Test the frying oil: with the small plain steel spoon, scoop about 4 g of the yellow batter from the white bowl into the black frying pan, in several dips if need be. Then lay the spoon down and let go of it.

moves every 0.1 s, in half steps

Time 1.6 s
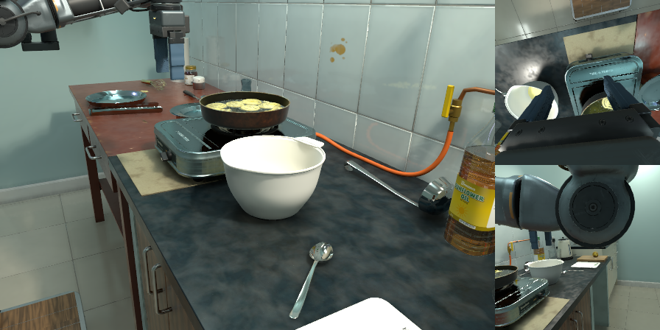C522 R461535469499600499452500588094e434486553

R497498499
R501500493502506499500
R506502484501514497500
R513508467504530494500
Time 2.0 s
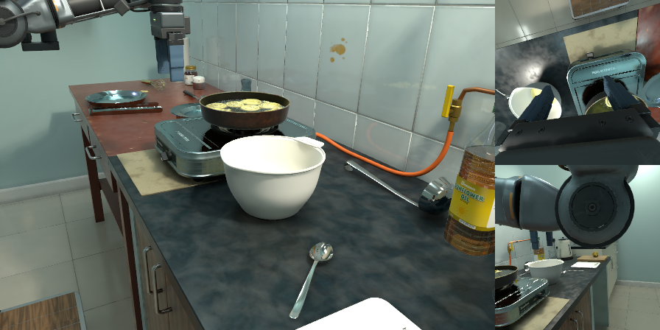C522 R462535467500600500458500591094e435486552

R521516450504548489500
R529522434508566488500
R534524422510578484500e542508425
R537526414514584483500e542502414
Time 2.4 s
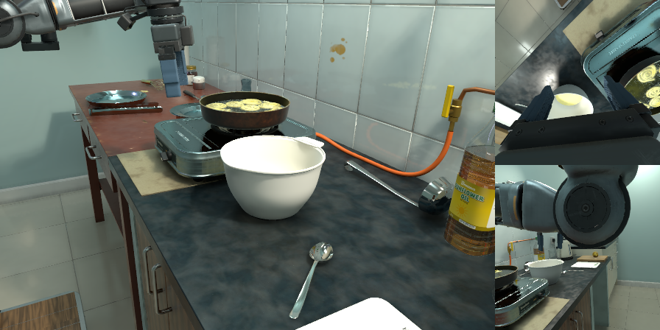C522 R469541453511599503506496600094e443489540

R539528413517586483500
R538528412519586484500
R537528414522584485500
R538526412526584486500e524496409
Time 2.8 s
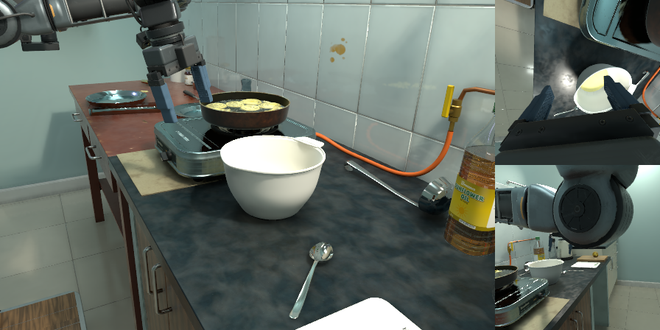C522 R478547436524597507562479576094e451491521

R539526413526582486500e519494407
R539526413531582486500e514496407
R537528414533580487500e511502409
R538526412536580488500e505496403
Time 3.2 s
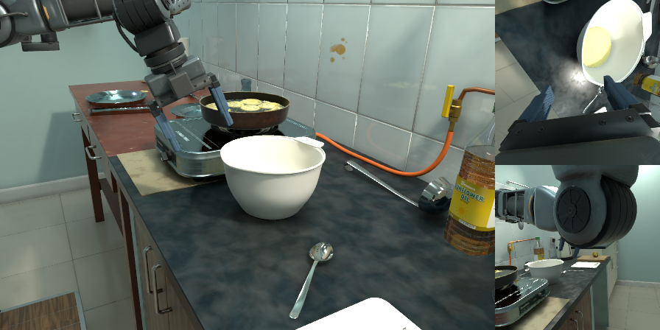C522 R486554418538592510589461523094e454490502

R539524413538578487500e501500407
R537526414541578488500e496502407
R537530414543578489500e492506402
R536530417546574490500e488510402
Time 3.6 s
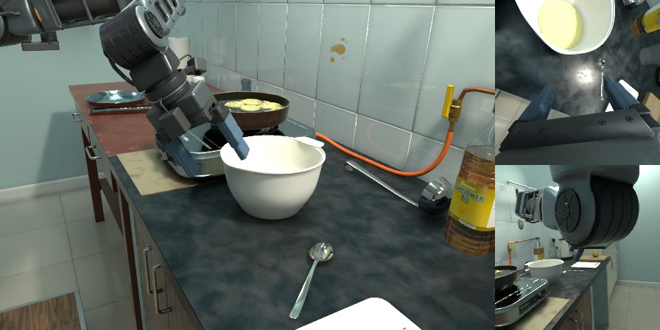C522 R495560400551585512581457461094e454491481

R536536417549574491500e483518398
R535538420553572491500e478524400
R535540424553568491500e472526403
R531538428551562492500
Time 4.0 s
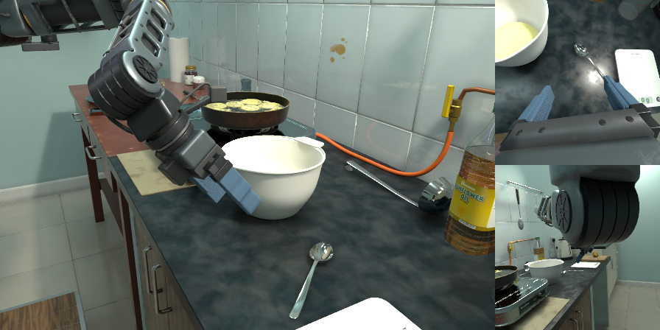C522 R503569383562577514547478414094e449495460

R529534434547556491500
R521526450537544494500
R513516467524528495500
R508506483514516496500
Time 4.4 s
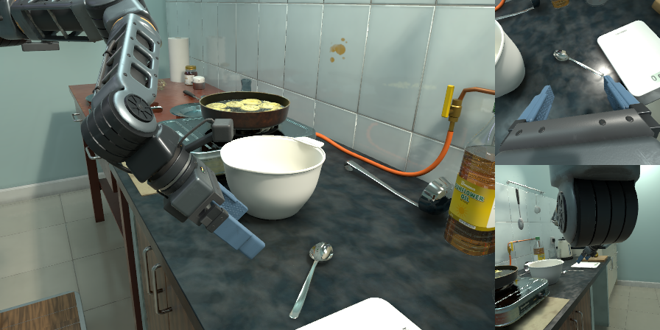C522 R507574374568572514522498402094e444502447

hold
R500496500
hold
hold
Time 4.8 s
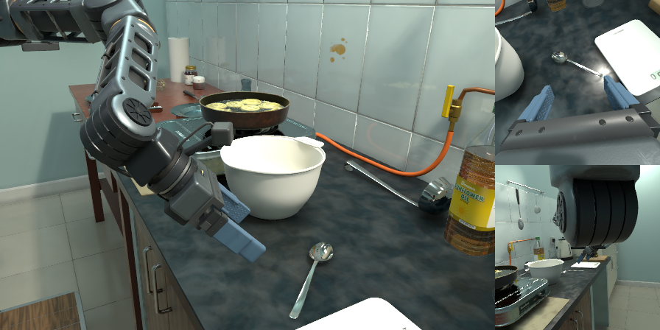C522 R508575373569571513519500402094e443502446

R505502506
R520510515500500500500
R545522525
R567534535e509530514
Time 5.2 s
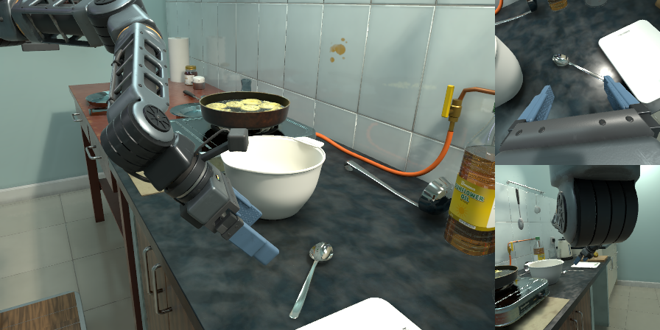C522 R515578377569571514519500402094e444505447

R580540544501502497500e506534513
R581542546
R571536540499502498500
R551526529499502498500
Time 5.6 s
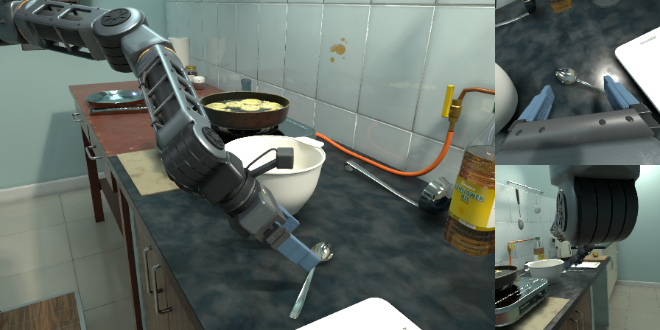C522 R529587385570570513518500402094e445513449

R527512516
R510502507
hold
hold
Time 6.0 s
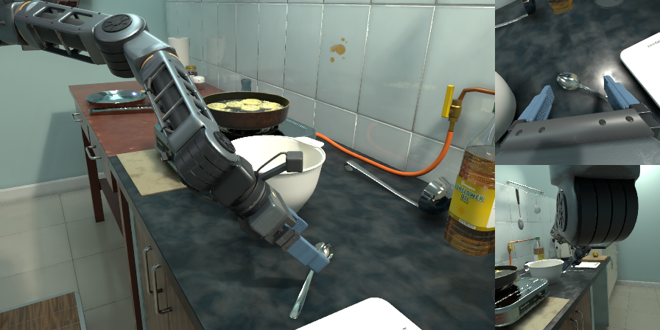C522 R533589387571570512517500402094e445516449

hold
hold
hold
R496492500
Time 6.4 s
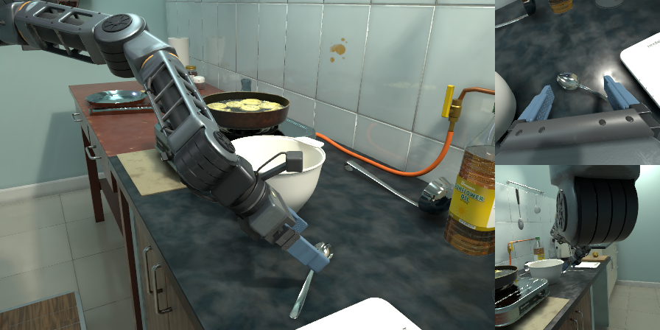C522 R533588387571570512517500402094e445516449

hold
R496492500
hold
hold
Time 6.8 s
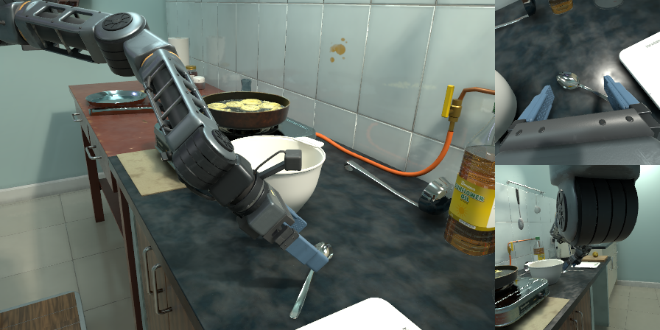C522 R533588387571570512517500401094e445515449

R506514504
R515530504
R515534504
R511524504
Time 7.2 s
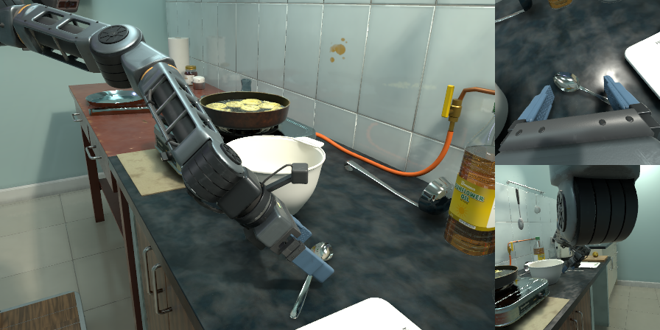C522 R536594387571570512517500402094e443521447

R501512502
R492504502501500502493
R486494502500500504500
R479494503499500507484
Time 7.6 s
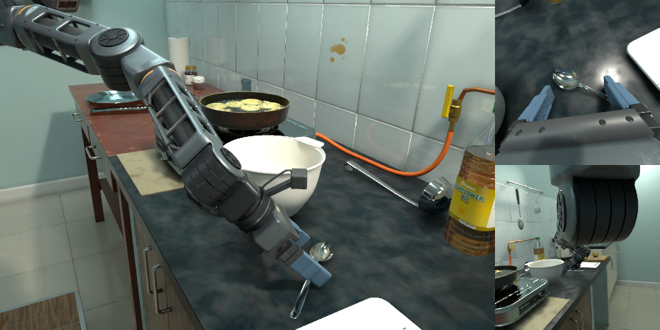C522 R534595387569571512517500401090e443522446

R475496503498500510500
R473498499497500512482
R474498501496500515500
R472498502497500517486e509484514
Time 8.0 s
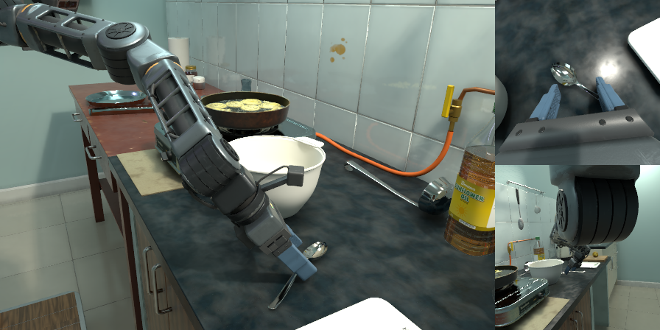C522 R530596388563576511517500402067e445520450

R473498504498500519500
R475496507498500519486
R478498510497500517500
R479498512497500517488
